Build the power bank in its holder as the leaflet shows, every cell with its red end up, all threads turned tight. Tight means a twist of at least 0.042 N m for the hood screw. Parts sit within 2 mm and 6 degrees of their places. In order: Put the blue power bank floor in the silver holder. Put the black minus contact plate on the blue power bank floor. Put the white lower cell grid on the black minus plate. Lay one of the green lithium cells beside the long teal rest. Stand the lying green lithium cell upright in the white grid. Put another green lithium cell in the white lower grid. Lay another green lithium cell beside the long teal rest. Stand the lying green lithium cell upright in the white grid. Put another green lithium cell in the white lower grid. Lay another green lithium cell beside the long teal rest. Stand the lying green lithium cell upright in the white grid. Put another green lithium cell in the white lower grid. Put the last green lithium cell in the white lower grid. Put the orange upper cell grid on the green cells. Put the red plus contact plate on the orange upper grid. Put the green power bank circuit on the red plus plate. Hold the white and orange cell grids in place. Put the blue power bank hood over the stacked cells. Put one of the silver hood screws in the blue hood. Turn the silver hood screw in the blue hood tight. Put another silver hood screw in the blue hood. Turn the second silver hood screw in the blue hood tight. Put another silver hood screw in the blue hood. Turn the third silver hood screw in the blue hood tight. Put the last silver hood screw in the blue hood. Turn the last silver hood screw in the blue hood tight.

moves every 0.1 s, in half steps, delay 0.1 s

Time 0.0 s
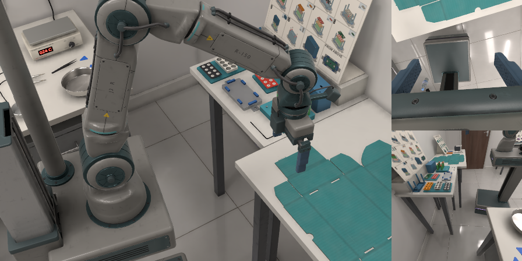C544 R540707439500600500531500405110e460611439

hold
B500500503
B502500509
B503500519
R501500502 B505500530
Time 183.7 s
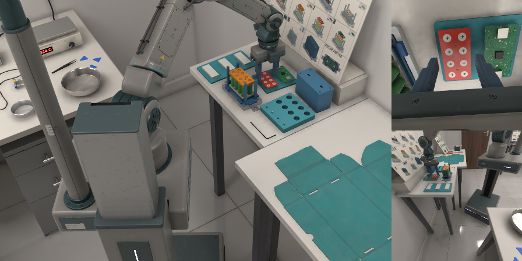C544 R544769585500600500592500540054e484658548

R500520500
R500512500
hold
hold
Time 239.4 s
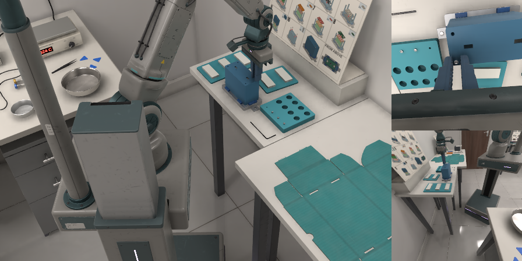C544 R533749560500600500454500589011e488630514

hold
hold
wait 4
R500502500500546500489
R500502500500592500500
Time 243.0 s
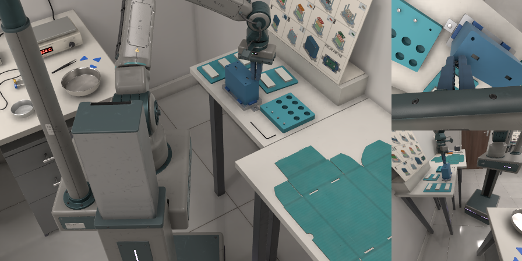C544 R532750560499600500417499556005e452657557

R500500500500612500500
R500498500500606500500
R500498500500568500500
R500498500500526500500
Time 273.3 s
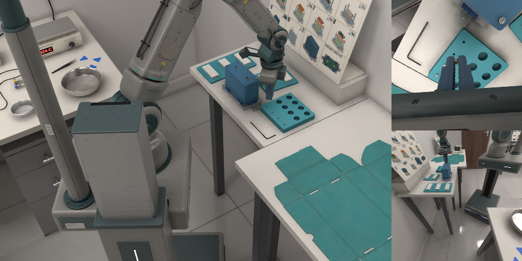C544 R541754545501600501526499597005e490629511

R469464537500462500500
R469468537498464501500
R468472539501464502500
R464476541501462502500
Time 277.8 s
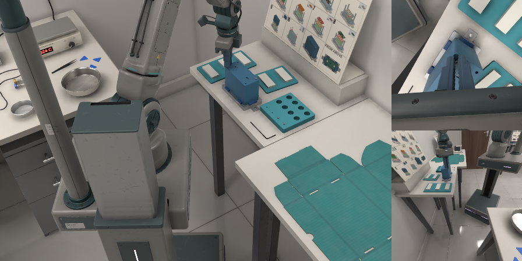C544 R510749579500600501555499583005e474630525

R500500500501616502500
R500500500501614502500
R500500500500614500500
R500500500500614500500e464508526
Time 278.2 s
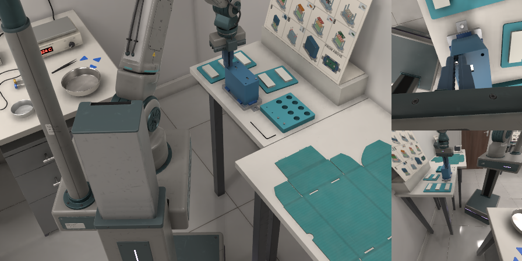C544 R510749579500600501599500515005e468630529

R500500500501614502500
R500500500501614502500
R500500500501614502500
R500502500500616500500
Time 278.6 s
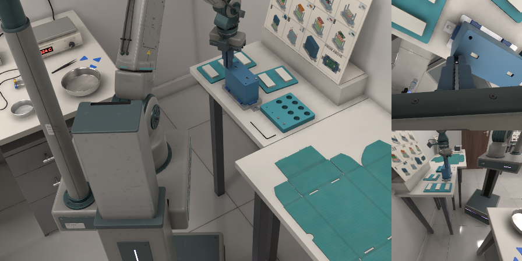C544 R510749579500600501577501437005e461632533

R500500500500616500500
R500502500500614500500
R500502500501614502500
R500502500501614502500
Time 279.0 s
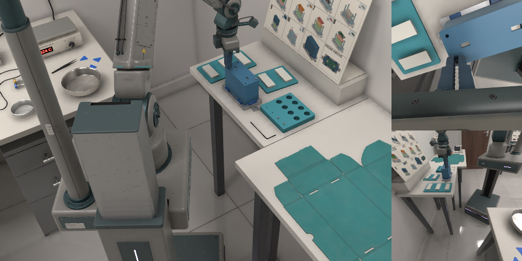C544 R510749579500600501505501400005e455635538

R500502500500614500500e463522529
R500502500500616500500
R500502500500616500500
R500502500501614502500
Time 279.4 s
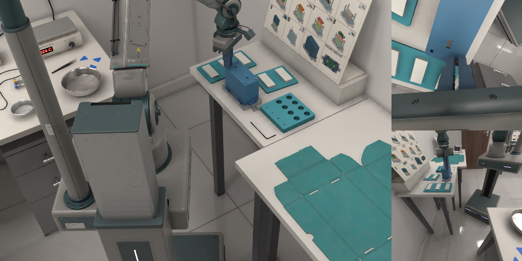C544 R510749579500600501429501430005e447639543

R500502500500614500500
R500502500500614500500
R500502500500614500500e465536529
R500502500501616502500
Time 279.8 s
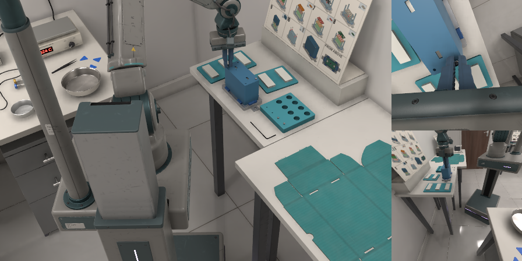C544 R510749579500600501400500505005e440646549

R500502500500616500500
R500502500500614500500
R500502500500606500500
R500502500500568500500
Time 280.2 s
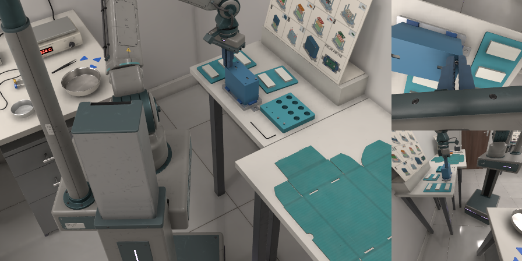C544 R510749579500600501437499577005e435653553

R500502500500526500500
hold
hold
R500502500500454500510e508492494
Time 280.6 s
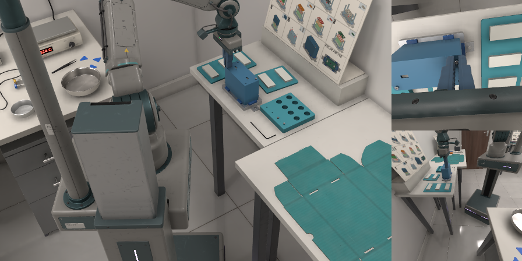C544 R510749579500600501454499589005e434654554

R500502500500408500506
R500502500498386501500
R502500499500384500500
R500500500500384500500
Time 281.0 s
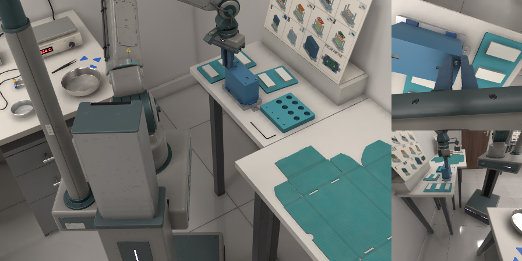C544 R510750579500600501410500545011e439648550

R499498498500386500500e527468477
R500498500499386498500
R500500500499384498500
R502500499500384500500
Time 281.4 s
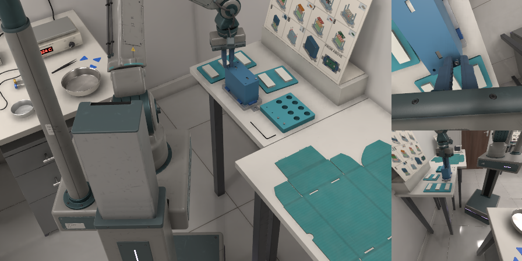C544 R510750579500600501407501464011e445641545

R502500499500386500500
R500500500500386500500
R498500501500384500500
R500500500500384500500e529482478
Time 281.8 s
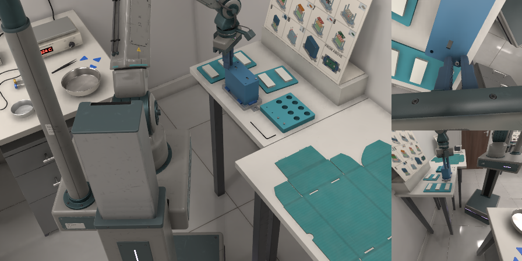C544 R510750579500600501465501406011e453636539

R501500497500386500500
R500500500500386500500
R500500500499386498500
R500498500499386498500
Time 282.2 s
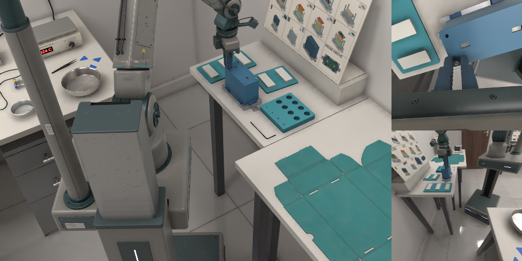C544 R510750579500600501546501411011e460633535

R499500498500384500500
R500500500500384500500
R500500500500386500500
R498500501499386498500
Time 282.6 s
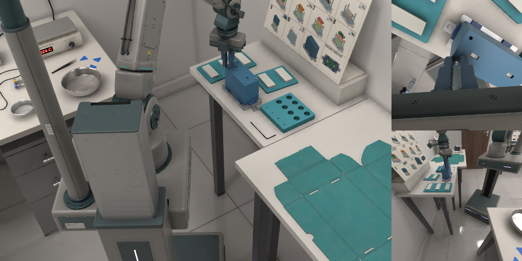C544 R510750579500600501597500475011e467631530

R500500500499386498500
R500500500500386500500e525498482
R502500499500386500500
R500500500500384500500
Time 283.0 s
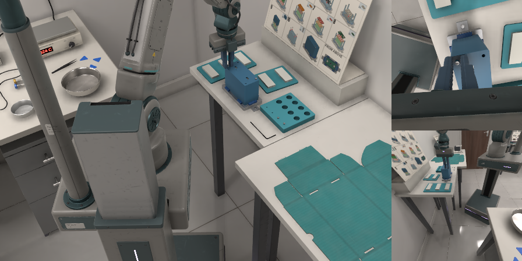C544 R510750579500600501584500555011e473630526

R500500500499384498500
R500500500499386498500
R500500500500386500500
R500500500500386500500
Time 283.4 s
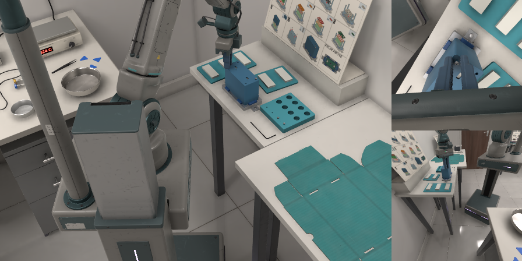C544 R510750579500600501515499599011e479630522

R500500500500386500500
R500500500499384498500
R500500500500392500500
R500500500500432500500
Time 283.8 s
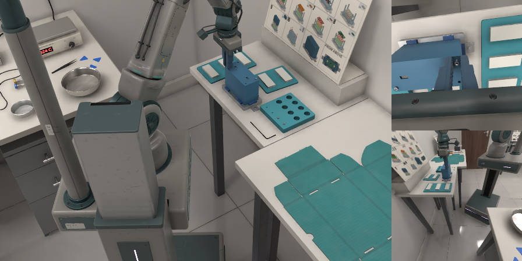C544 R510750579500600501437499578011e486631518

hold
R498500501500496500500
R499500498
hold
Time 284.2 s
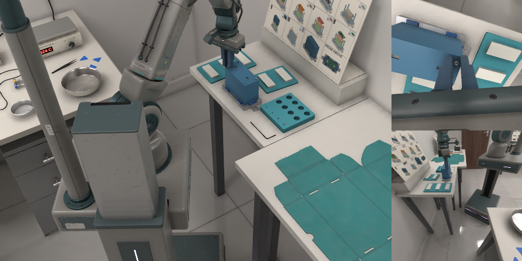C544 R510750579500600501422499563011e487631517

R500500500500508500489
R500500500500548500500
R500500500500590500500
R500500500500610500500e464494523
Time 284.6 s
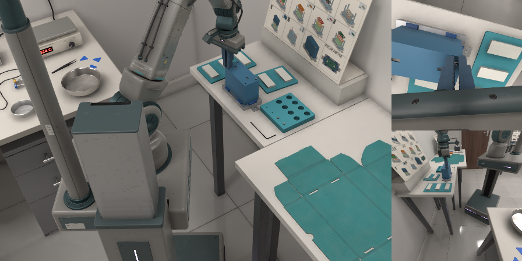C544 R510750579500600501439499579005e484631519

R500500500500614500500
R500500500500614500500
R502500499501616502500
R502500499501616502500
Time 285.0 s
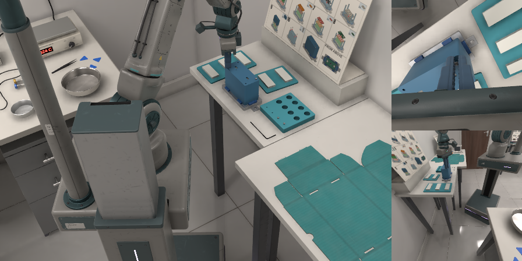C544 R510750579500600501517499599005e478630523

R499500498500614500500
R499500498500614500500
R501500497500614500500
R502500499500614500500
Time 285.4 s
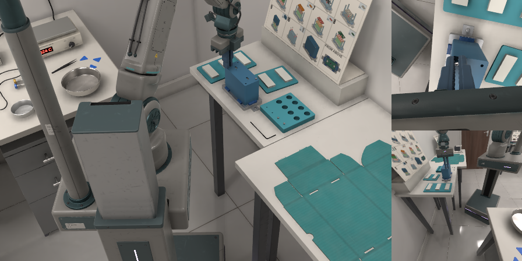C544 R510750579500600501585499553005e472630527

R502500499498614501500
R501500497499616503500e465508525
R499500498501616502500
R499500498500614500500
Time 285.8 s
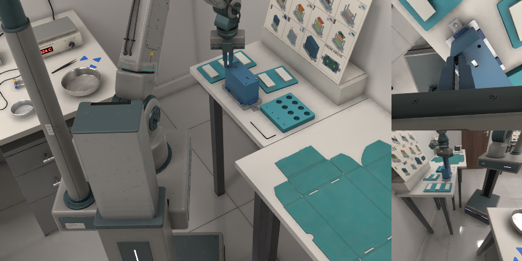C544 R510750579499600501596501473005e465632531

R499500498500614500500
R499500498498614501500
R499500498499614503500
R499500498501614502500
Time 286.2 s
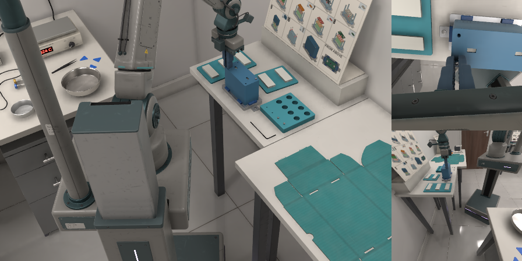C544 R510750579500600501545501411005e458634536

R499500498500616500500
R499500498500616500500
R500500500498614501500
R500500500499614503500e463526530
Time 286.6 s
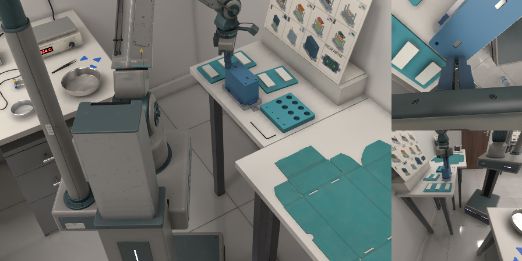C544 R510750579500600501463501407005e451637541

R500500500500614500500
R500500500500614500500
R500500500500614500500
R502500499500616500500
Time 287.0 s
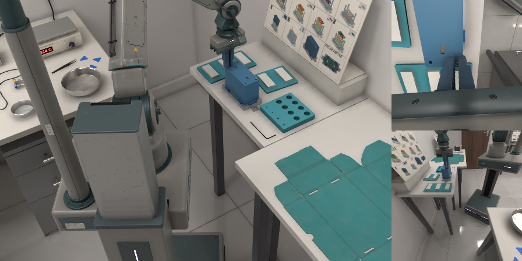C544 R510750579500600501407500464005e444643546

R500500500500616500500
R500500500500614500500
R500500500500614500500
R502500499500614500500e468538526
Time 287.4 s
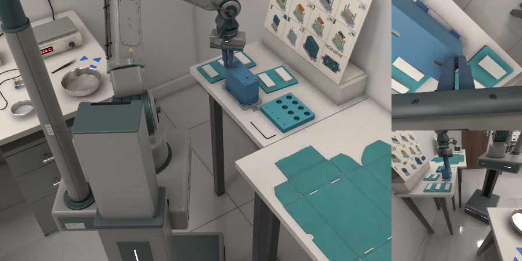C544 R510750579500600501411499545005e438649551

R502500499500608500500
R502500499500568500500
R502500499500526500500
hold
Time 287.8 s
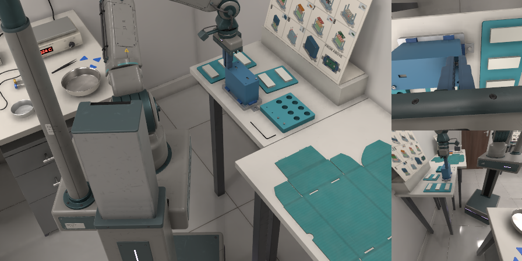C544 R510750579500600501453499588005e434654554

hold
R501500497499454498510
R501500497499406498506
R500500500500386500500e526466479
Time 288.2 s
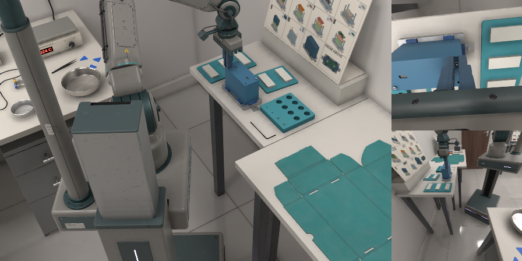C544 R510750579500600501436499577015e436651552

R500498500500386500500
R498500501500384500500
R500500500500384500500
R500500500500386500500
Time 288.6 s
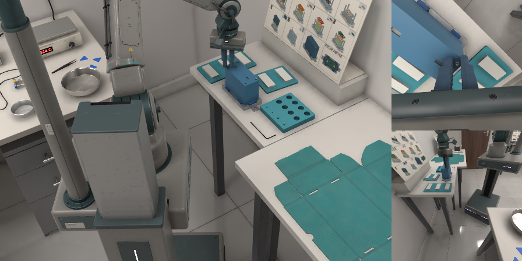C544 R510750579500600501400500504011e443644548

R500498500499386498500
R500498500499384498500e528476476
R500500500500384500500
R500500500500386500500
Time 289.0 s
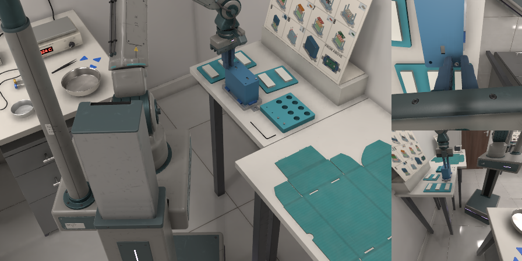C544 R510750579500600501431501428011e449639542

R500500500500386500500
R500500500500386500500
R500500500500384500500
R500498500500384500500e527486478
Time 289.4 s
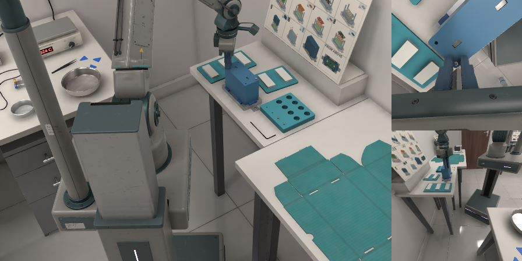C544 R510750579500600501506501400011e457634537

R499498498500386500500
R500500500500386500500
R500500500500386500500
R500500500499386498500
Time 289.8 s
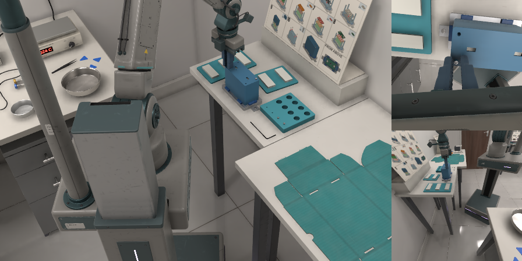C544 R510750579499600501578501438011e463632532

R500500500501384497500
R500500500500384500500
R500498500500386500500
R500498500500386500500
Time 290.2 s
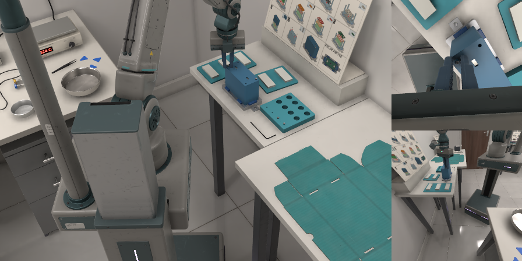C544 R510750579500600501599500517011e470630528

R499500498499386498500
R502500499499386498500
R500500500500386500500e524500485
R500500500500384500500
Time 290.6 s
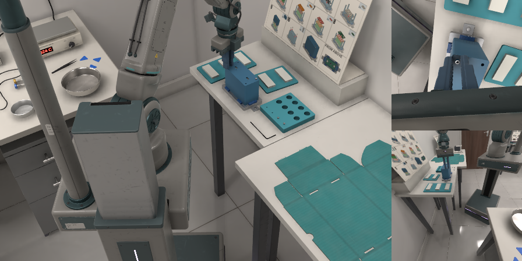C544 R510750579500600501554499584011e476630524

R500500500500384500500
R500500500500386500500
R500500500500386500500
R498500501499386498500
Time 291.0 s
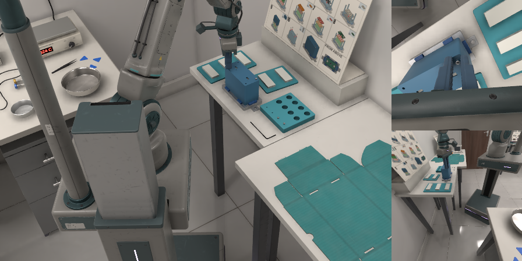C544 R510750579500600501473499596011e482630520

R500500500499392498500
R500500500500432500500
R500500500501474502500
R500500500
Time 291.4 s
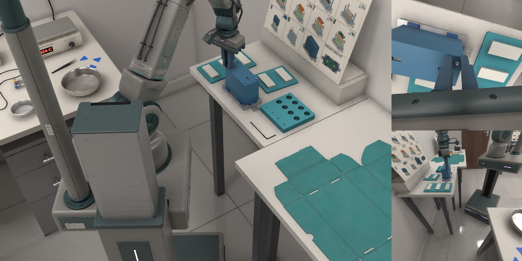C544 R510750579500600501423499563011e486631517

hold
R500500500500508500489
R500500500500548500500
R499500498500590500500
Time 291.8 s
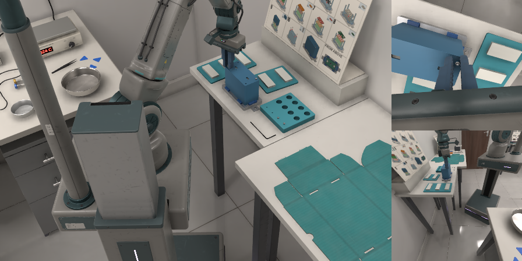C544 R510750579500600501426499567005e485631518

R502498499500610500500
R502498499500614500500
R502500499500616500500
R501500497500616500500
